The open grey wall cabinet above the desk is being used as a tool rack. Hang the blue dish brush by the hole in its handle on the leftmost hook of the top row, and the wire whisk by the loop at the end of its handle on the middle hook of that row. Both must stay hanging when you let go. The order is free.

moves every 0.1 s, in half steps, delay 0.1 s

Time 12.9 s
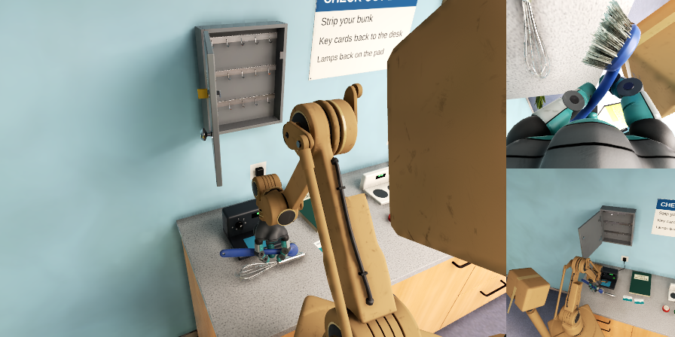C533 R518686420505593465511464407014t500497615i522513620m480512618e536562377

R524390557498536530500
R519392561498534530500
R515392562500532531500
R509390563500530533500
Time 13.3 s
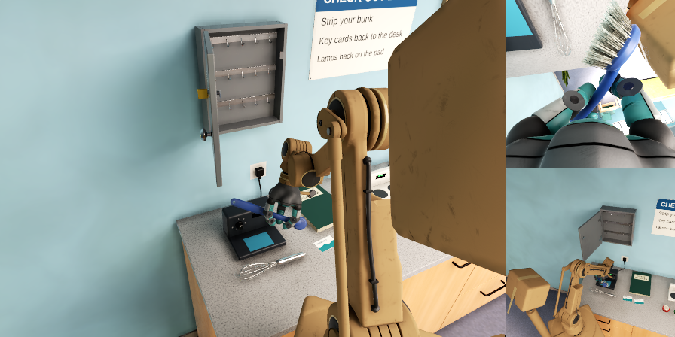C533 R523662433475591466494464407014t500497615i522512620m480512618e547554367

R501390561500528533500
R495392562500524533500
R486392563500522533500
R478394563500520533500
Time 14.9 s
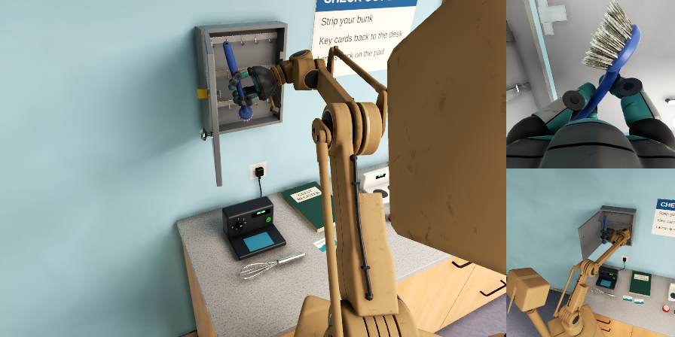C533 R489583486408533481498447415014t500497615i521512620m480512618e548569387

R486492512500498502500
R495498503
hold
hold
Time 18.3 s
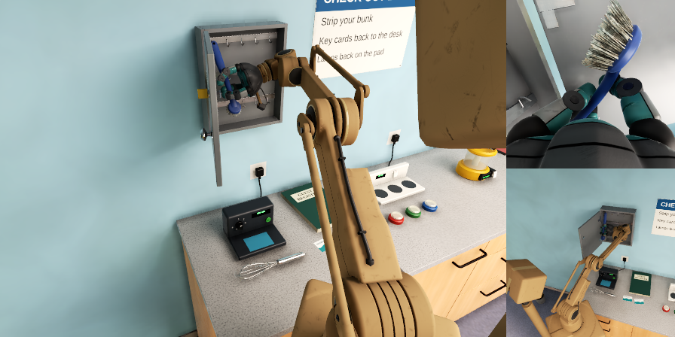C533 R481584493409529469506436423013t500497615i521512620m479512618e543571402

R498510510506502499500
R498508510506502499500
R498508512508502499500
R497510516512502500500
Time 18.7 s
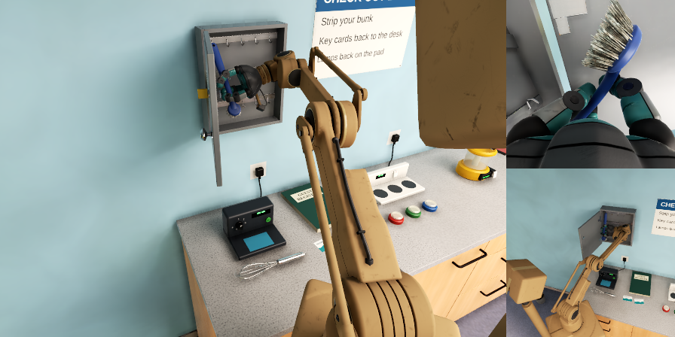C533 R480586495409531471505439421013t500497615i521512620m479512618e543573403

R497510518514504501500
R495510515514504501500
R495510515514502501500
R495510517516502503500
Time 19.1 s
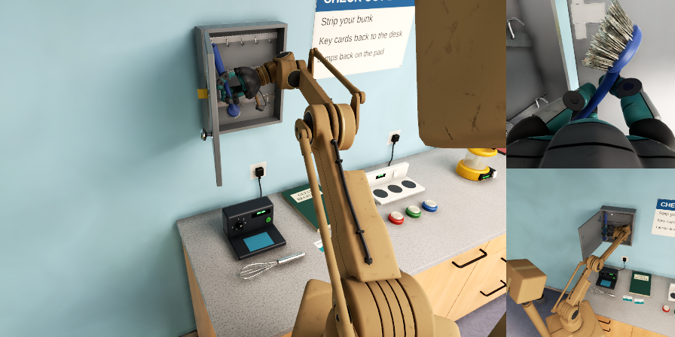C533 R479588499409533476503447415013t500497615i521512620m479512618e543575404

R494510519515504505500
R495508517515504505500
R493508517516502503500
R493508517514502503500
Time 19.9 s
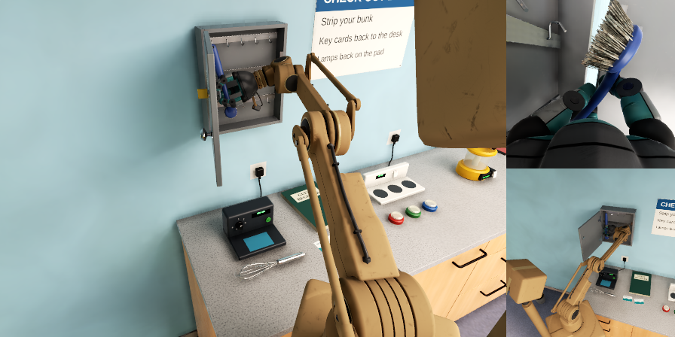C533 R477593506407533486502465406013t500497615i521512620m479512618e542580406

hold
hold
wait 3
R500498498
hold
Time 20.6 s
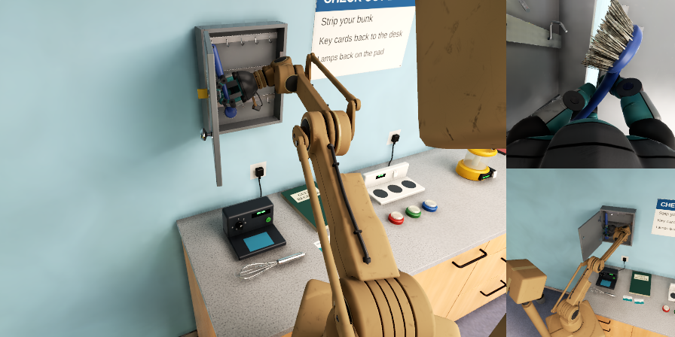C533 R477592506407533486502465406013t500497615i521512620m479512618e542580406

hold
hold
Rt500507494i500500499m500500501
Rt500502498i500500499
R502498498t500499500i501500500m500500499
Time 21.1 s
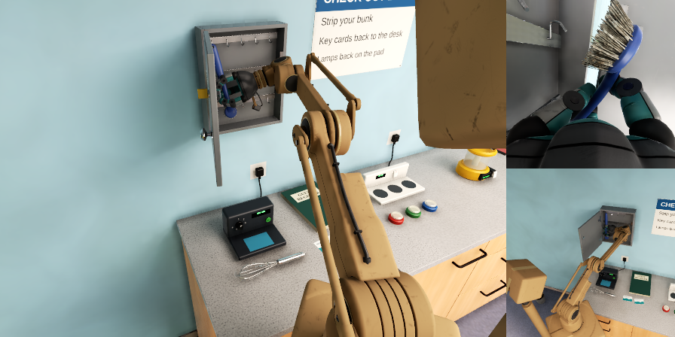C533 R477592506407533486502465406013t500497615i521512620m479512619e542579406

Rm500500499
Rt500500501m499501499
Ri501501500m498501500
Rt500498501i503502500m496502500
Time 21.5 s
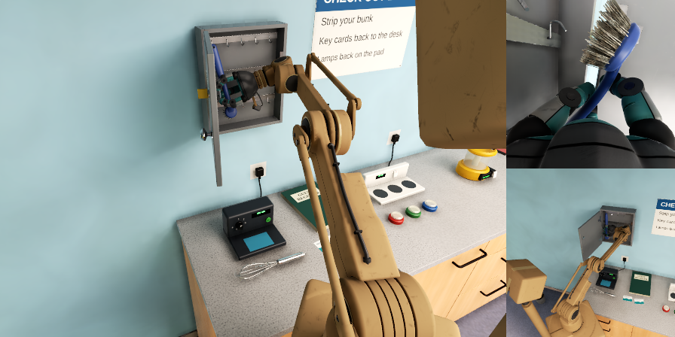C533 R477592506407533486502465406016t500495616i522513620m479512618e542579406

Rt500494504i507504500m492505501
Rt500484504i509505500m488507501
Rt500480503i510506500m488507501
Rt500479501i510506500m489507501
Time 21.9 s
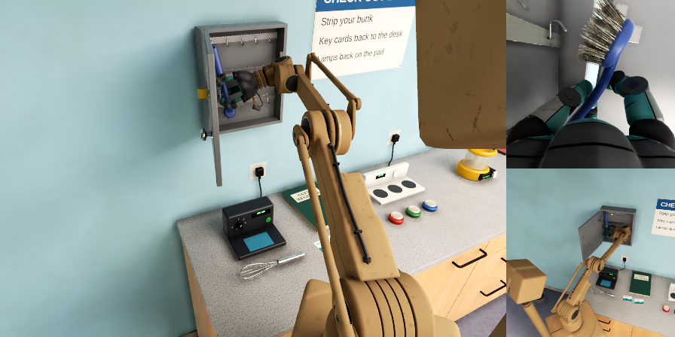C533 R477592506407533486502465406028t500490619i527516620m473516619e542579406

Rt500482500i510506500m489506501
Rt500484499i510506500m489506500
Rt500486499i511506500m489507500
Rt500488500i510506500m490506500
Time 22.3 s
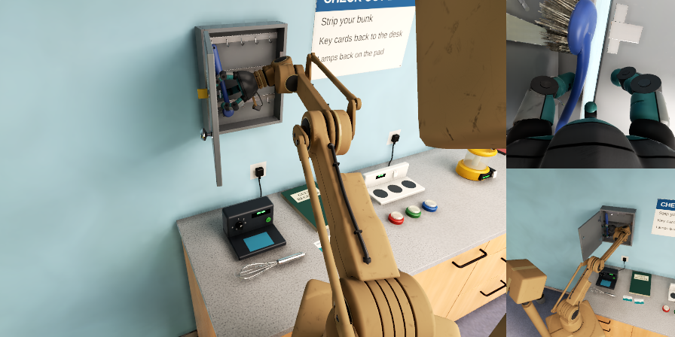C533 R477592506407533486502465406061t500467620i538522620m460523620e542579406

Rt500492500i506504500m490506500
Ri503502500m490506500
R498500500i500500499
R500500500i498499500m491505500
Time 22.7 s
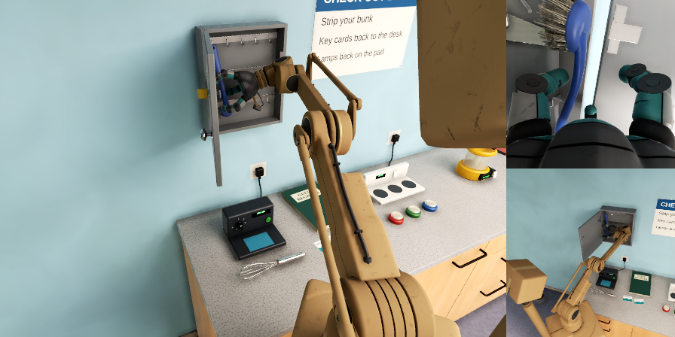C533 R478592506407533486502465406080t500455620i546527620m454527620e542579406

R502498498500500500500m492505499
R502498498i497499500m493504499
R506498499i497498500m494503499
R510498502
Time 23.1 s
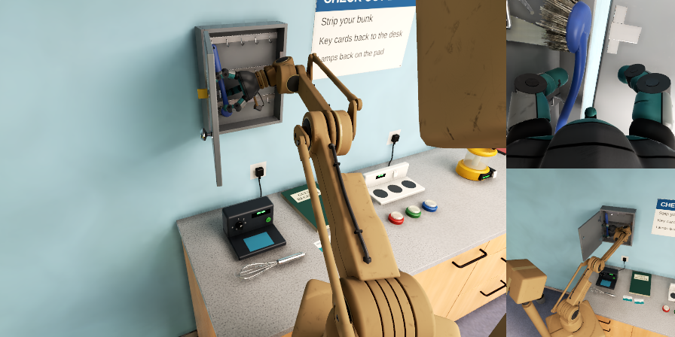C533 R478592507406532486502465406084t500455620i544526620m448530619e543580406

R516498503i497498500m502499501
R524498504i497498500m506497501
R528498505m507496501
R528498505i498499500m506496500
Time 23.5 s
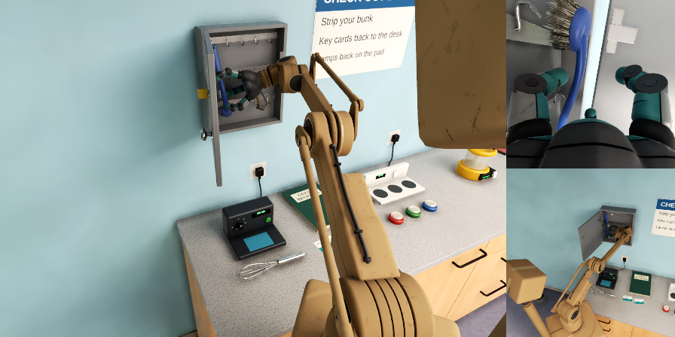C533 R482592507407533486502465406083t500455620i541524620m446531619e544580407

R530498502m505497500
R535496496m504498500
R542496481m503498500
R547498466m503498500
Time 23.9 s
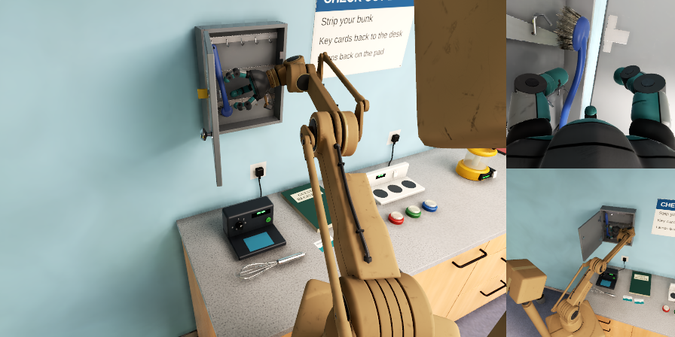C533 R488592508407533486502465406077t500455620i540523620m453527620e547579407

R550500450m503498500
R550504438m503498500
R545508431m503498500
R539508430m503498500
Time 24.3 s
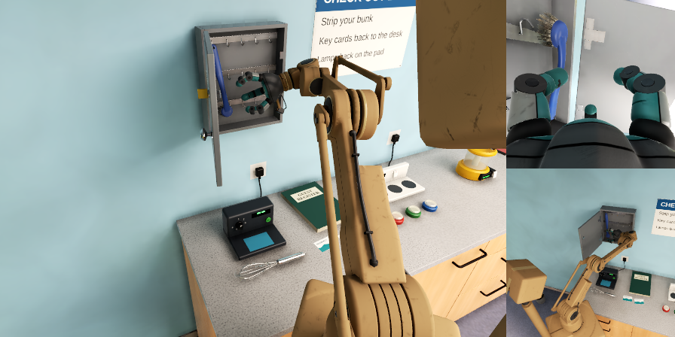C533 R499592498406532487502466406074t500455620i540523620m456526620e552563397

R528506446m503498500
R518504467m503498500
R507502485
Rm502499500
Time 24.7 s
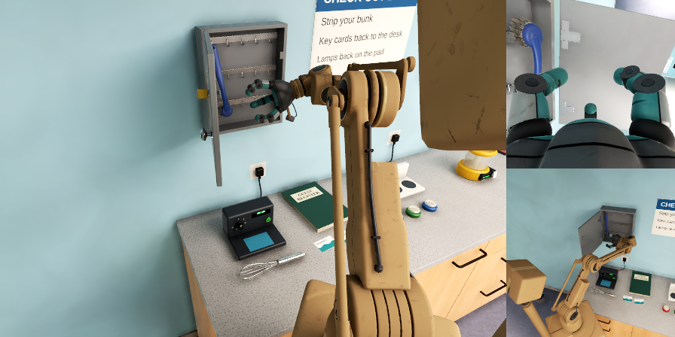C533 R505594486406532487502466406072t500455620i540523620m459524620e554553388

hold
R500500500
hold
hold
R500500502
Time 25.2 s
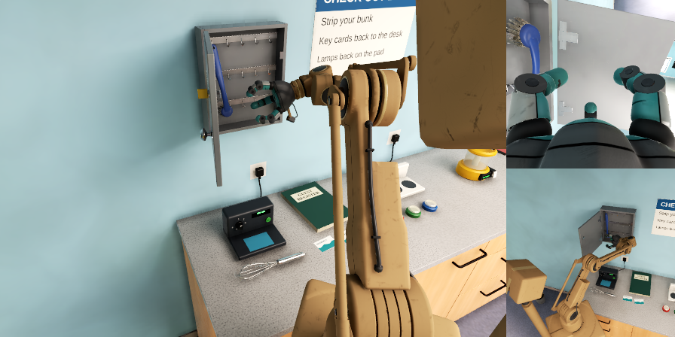C533 R506594485407533486502465406071t500455620i540523620m460523620e554552387

hold
hold
hold
R500500498
R500510500e500508502
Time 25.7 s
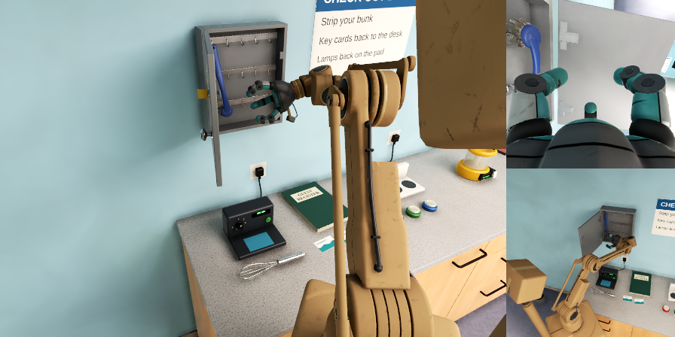C533 R506594486407533486502465406071t500455620i540523620m460523620e554553388

R500526500e500526502
R500542500e500540502
R500550500e500546502
R500550498e500544502
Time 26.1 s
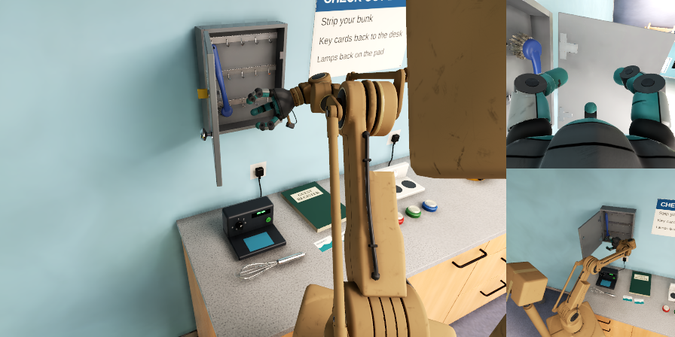C533 R505601486407533486502465406071t500455620i540523620m460523620e554558388

R500546498e500544502
R500532500e500542498
R500516500e500528498
hold
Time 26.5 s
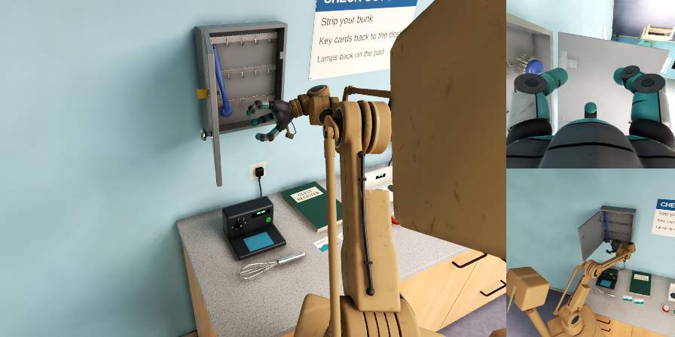C533 R506610486407533486502465406071t500455620i540523620m460523620e554567388

hold
hold
hold
R505508497492504497500t500501500i499499500
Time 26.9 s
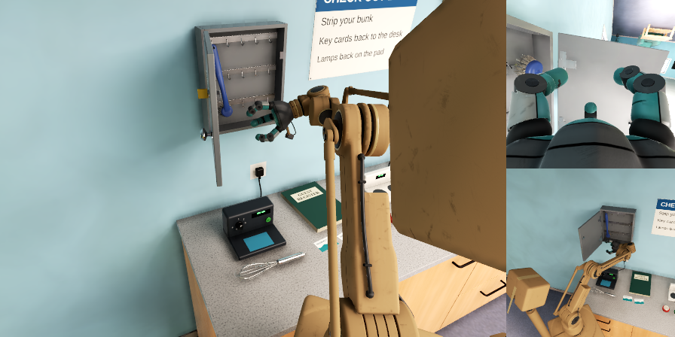C533 R506610486407533486502465406071t500455620i540523620m460523620e554568388

R510516492483508495500t500505500i496498500m504498500
R517526485468516488500i495497500m505497500
R522534482453524481500
R527540476437532476500t500506498i493496498m507496498
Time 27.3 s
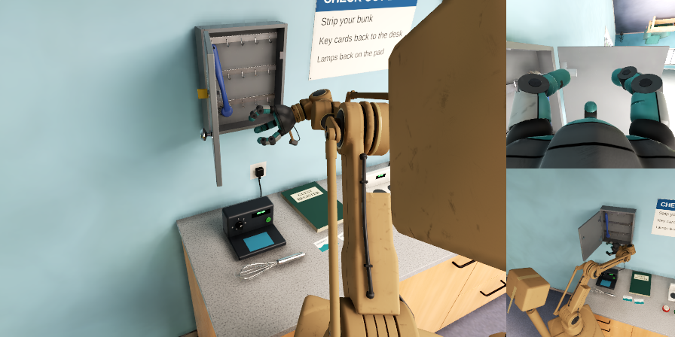C533 R508615484408536488491449415063t500459620i536521620m463521620e555567386

R527544475427536474500t500501500i499499500m501499500
R527544475425540474500
R525544474426544472500
R524542472426546472500
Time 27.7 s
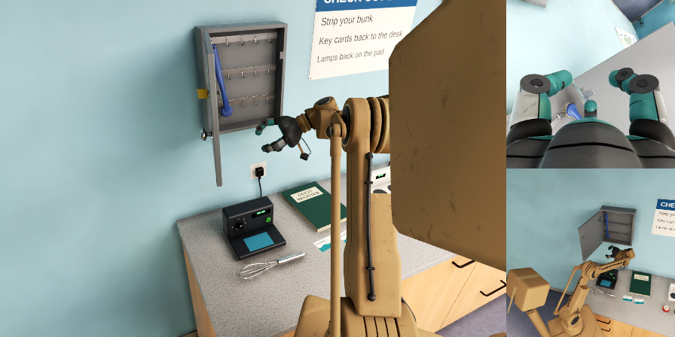C533 R514624478412547492460418459058t500461620i534520619m466520619e556564382

R524542470427548474500
R525542472429550475500
R525544472429552475500
R524544470431556475500
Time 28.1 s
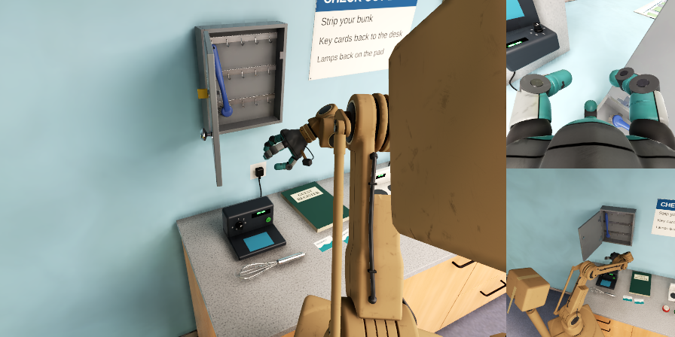C533 R519634472420559494441423525059t500460620i534520620m465520620e556560378

R522542469433558475500
R522544471435560476500
R522546471437560476500
R520546471439562477500
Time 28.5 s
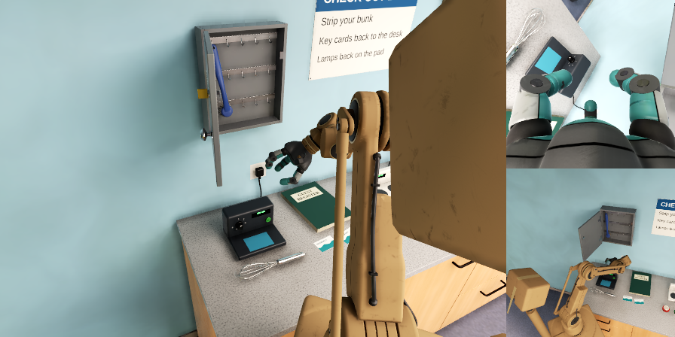C533 R524644465428570495456460580059t500460620i534520620m465520620e556558375

R518546471442566475500
R517546473442568475500
R517548473446568476500
R517550475447570476500
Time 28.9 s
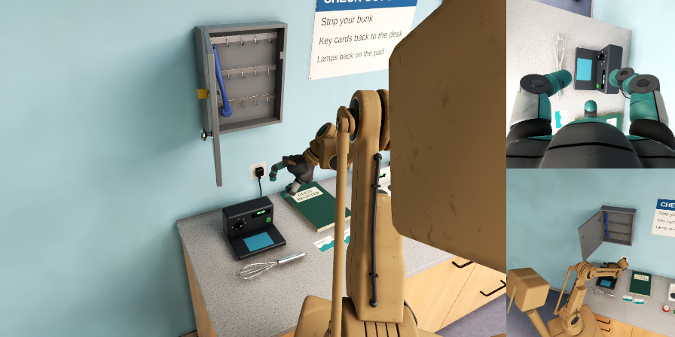C533 R528655459439579495500506600059t500460620i534520620m465520620e556557373

R517552475449574476500
R515552476453576477500
R514552478456576476500
R512554482458576476500
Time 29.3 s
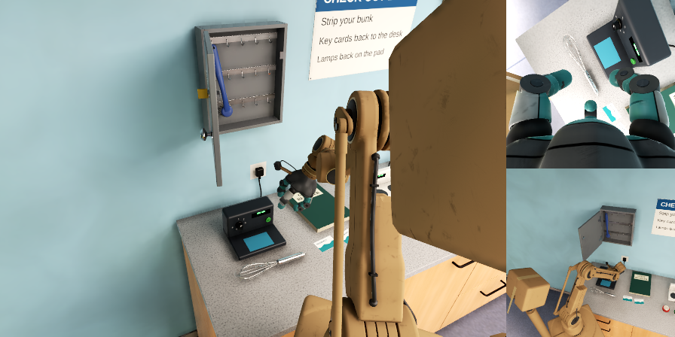C533 R532666454451587495555535576059t500460620i534520620m465520620e555557374

R512556482462578475500
R511558484466580475500
R509558483468582476500
R509558485470584476500
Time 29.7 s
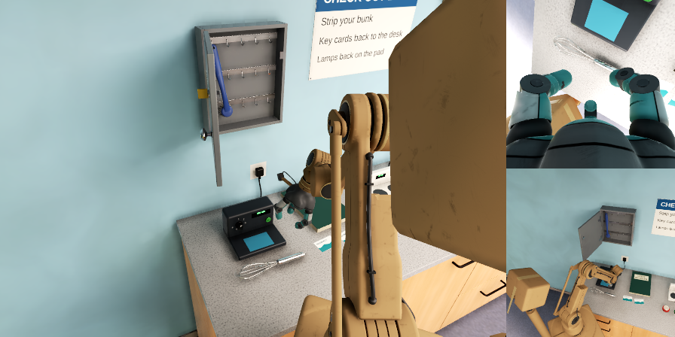C533 R534679450464593495591536519059t500460620i534520620m465520620e553560378

R506560489474584475500
R504560491478584476500
R504562491482586476500
R505564493486584477500
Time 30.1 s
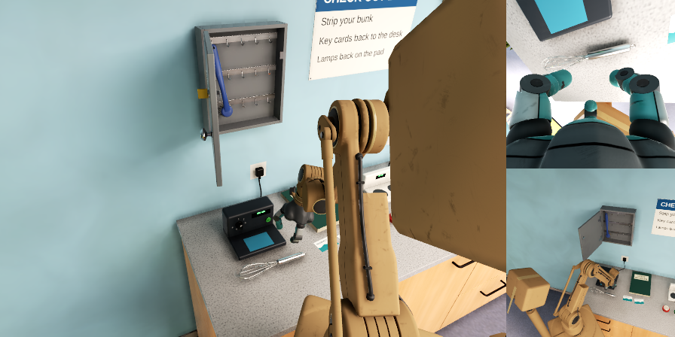C533 R535693448478597496587517454059t500460620i534520620m465520620e551565384

R503568494490580478500
R503568496493568482500
R501560496494550487500
R501548496498530491500
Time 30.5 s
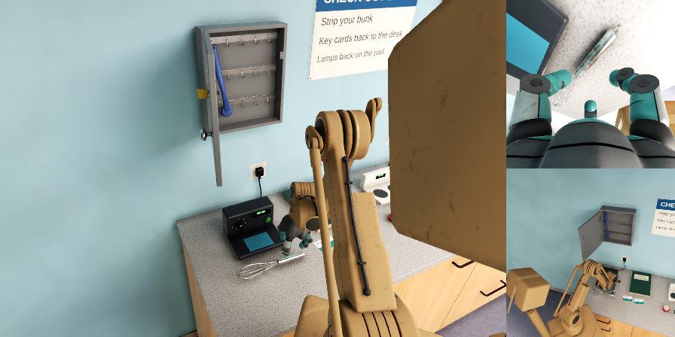C533 R536708446490599497551503414059t500460620i534520620m465520620e547574392

R500534498499514496500
R500516500498506498500
R500504500
hold
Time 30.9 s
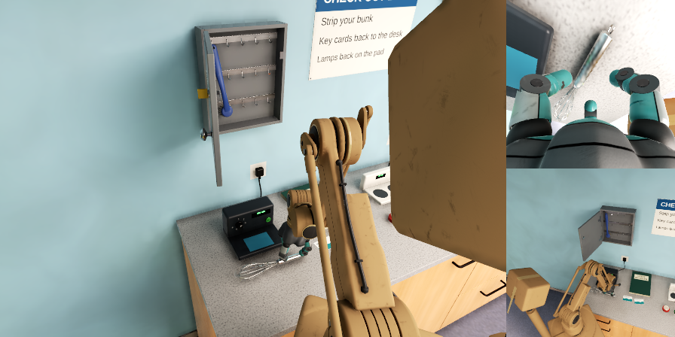C533 R536714446493600497541500409059t500460620i534520620m465520620e545580397

hold
R500508500
R498518500
R496530501502500500500
R496540501
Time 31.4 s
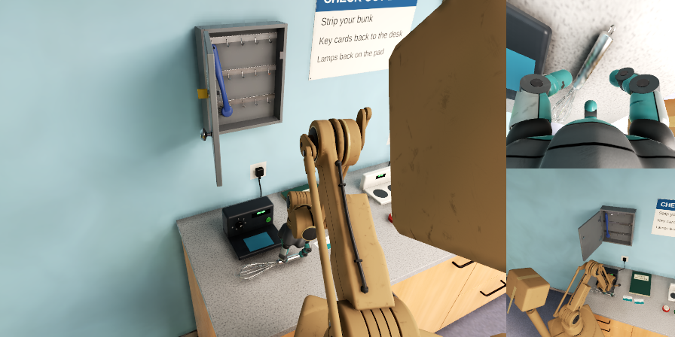C533 R536716446493600497541500409059t500460620i534520620m465520620e545581398

R495540503
R495534503
R497524504
R498514502
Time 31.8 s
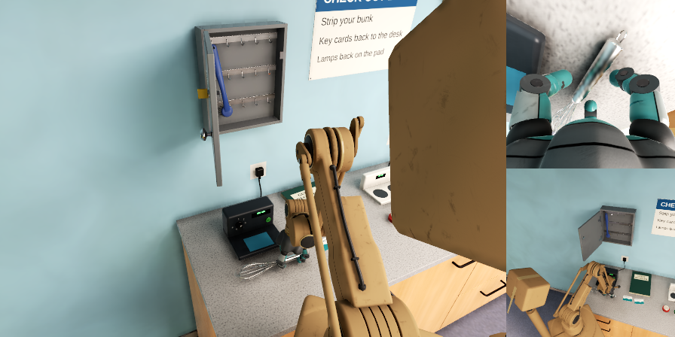C533 R535724447493600497541500409059t500460620i534520620m465520620e544589403

R500506500
hold
hold
hold
Rt500514501i492496501m507496501
